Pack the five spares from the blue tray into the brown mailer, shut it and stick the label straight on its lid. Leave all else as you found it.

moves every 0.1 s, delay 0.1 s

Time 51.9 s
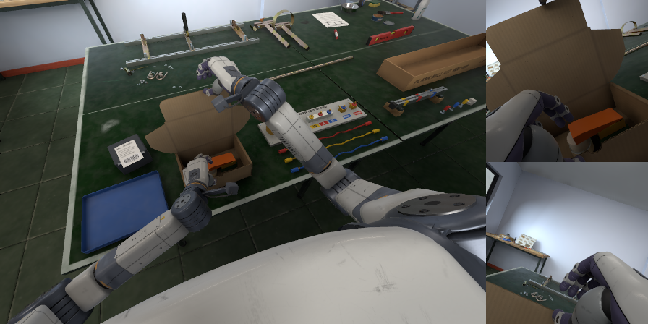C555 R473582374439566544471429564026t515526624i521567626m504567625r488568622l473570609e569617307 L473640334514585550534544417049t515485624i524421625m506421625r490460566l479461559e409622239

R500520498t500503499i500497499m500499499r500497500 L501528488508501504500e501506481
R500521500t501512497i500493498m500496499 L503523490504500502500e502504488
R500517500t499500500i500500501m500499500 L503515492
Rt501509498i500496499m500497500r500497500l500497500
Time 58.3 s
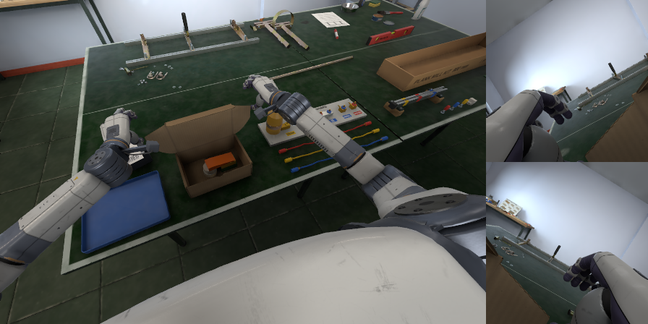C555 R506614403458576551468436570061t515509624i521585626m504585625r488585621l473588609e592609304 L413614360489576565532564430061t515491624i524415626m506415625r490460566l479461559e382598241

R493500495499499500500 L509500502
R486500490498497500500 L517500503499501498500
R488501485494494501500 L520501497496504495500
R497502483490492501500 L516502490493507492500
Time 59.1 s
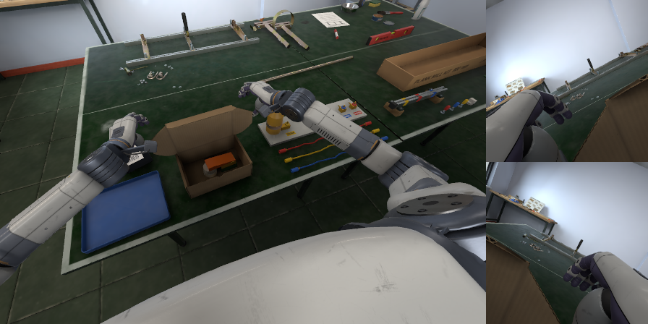C555 R503615392453583530457449575062t510508624i521585626m504585625r488585621l473588609e600599308 L424615355508583555530551419061t509492624i524415626m506415625r490460566l479461559e381596240

R490503481488492501500t509501501 L522502495492508491500t509499501
R488503482488492500500t508501501 L521503497492508491500t508499500
R486504484487491500500 L522504500491509490500t506498500
R486503486486491500500t504501500 L521503501491509489500
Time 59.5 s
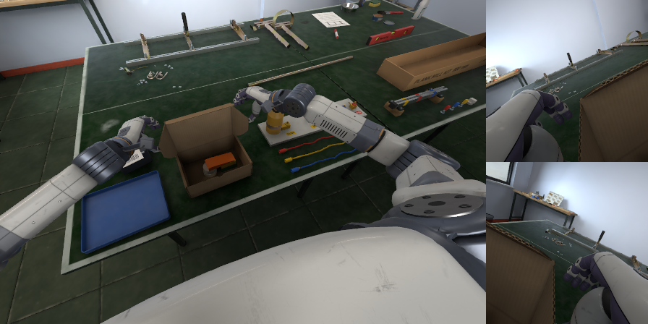C555 R499616384450586510449462577062t517508625i521585626m504585625r488585621l473588609e602593311 L432617353524586545526539412061t516492625i524415626m506415625r490460566l479461559e378591242

R486503486488491501500 L521503501493509490500
R488504485492491502500 L520503500496509492500
R491505483498493504500t502500500 L518505496501507496500t503499500
R495506482504495505500 L516506492507505500500t502499500
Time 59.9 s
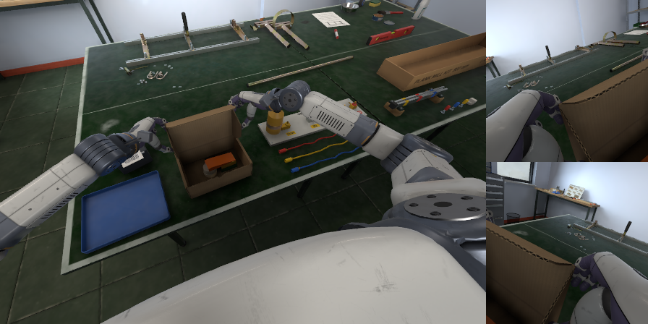C555 R494618377449586491439471574061t517510625i521585626m504585625r488585621l473588609e599592314 L441618353539586533518528406061t517491624i524415626m506415625r490460566l479461559e379588245

R501508481510497507500t501499500 L513508487512503504500
R505508482515499508500 L510508484516501506500t501500500
R508510482517500508500t500499500 L509510483517500507500
R507511483518500508500 L508511484518500508500
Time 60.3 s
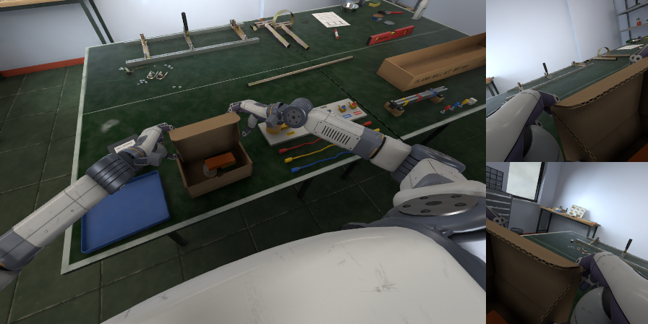C555 R494621371441581502440455566061t517509625i521585626m504585625r488585621l473588609e604594309 L446621349536581546512545412060t517490624i524415626m506415625r490460566l479461559e381596240

R506513484518500508500t500499499 L508512485518500508500t500501500e519534468
R506514485517500508500i501499499 L507513485518500508500
R508515486515500507500 L505515485515499507500t500501500
R511515488512500506500i501499500 L503516485512499505500
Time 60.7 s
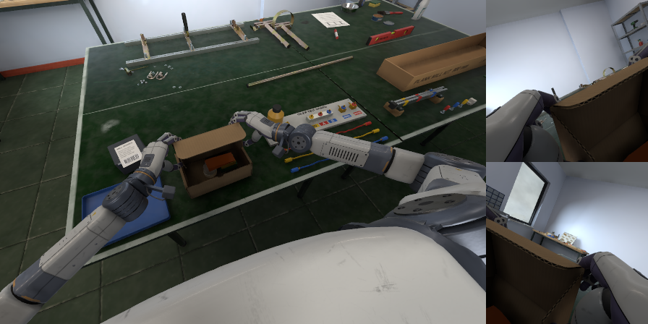C555 R496626365433571521446434553061t515509624i521585625m504585625r488585621l473588609e610592303 L449625343528571565506566425060t516491624i524415626m506415625r490460566l479461559e388610227

R511514489t501499500 L501515485507500503500t500501500
R513511491t501494500i500503500m500505500r500505500l500502500 L499514485503500501500
R513499496494499498500t501487500i499509500m500510500r500511500l500506498 L499508490
R512486501487498496500t501486500i499510500m500510500l500506498
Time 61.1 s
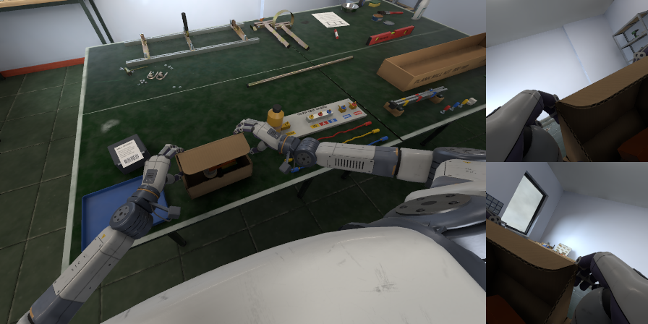C555 R501630361430567526449428547067t516506624i522588625m504587625r488588621l472589609e614586303 L449631337525566571503572431062t515491624i524413626m506415625r490460566l479461559e396618216

R510477504484499493500t499493500l500506498
R506477502484500490500t499500500i500502500 L499501500i500504499
R501479498486501490500i500499500
R499482497489502490500e501509494 Li499505499
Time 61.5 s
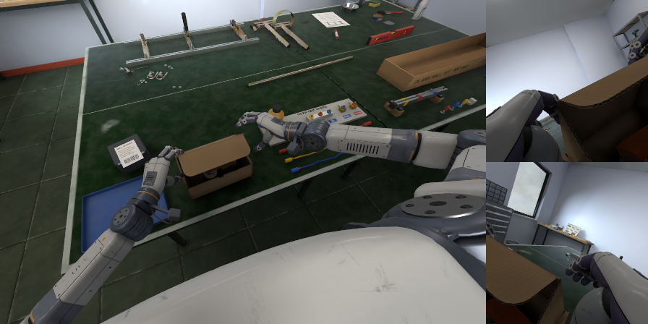C555 R505622361438578510442446560085t515496624i521597625m504595625r488596621l472596607e618576305 L449631337525566571503573431062t515491624i524413625m506415625r490460566l479461559e397619214

R499484496490503489500i500499500e498512496 Li499505500
R497482496490504488500
R494481495490506486500 Li499506500
R489484493490508485500
